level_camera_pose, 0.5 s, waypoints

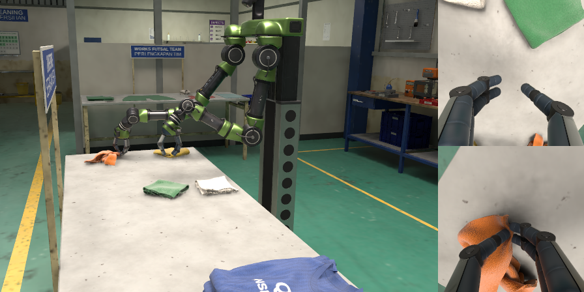R -554 609 2330, -6 100 1, 95 6 -31, 0, tips 0 -10 145, 12 6 147, -12 6 147. L -232 503 1943, -9 100 -3, -87 -9 -48, 32, tips 0 25 146, 12 -24 147, -12 -24 147. Base. Camera 1441, 0 23 97, 100 -1 0
R362652832494600501595506469000t500500500i500500500m500500500 L442626736491600497413491452032t500500500i500500500m500500500 B500500500

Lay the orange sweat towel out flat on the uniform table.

R406652807494600499600506494000t500526485i500478488m500478488
